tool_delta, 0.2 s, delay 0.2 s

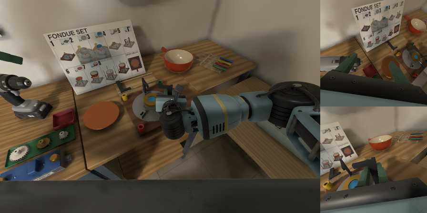R 42 381 401, 2 25 97, 100 0 -2, 21. L -455 187 337, 16 73 66, 97 2 -26, 92. Base. Camera 494, 0 77 63, 100 0 0

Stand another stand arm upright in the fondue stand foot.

R480500505500500500492 L500500500 B500500500
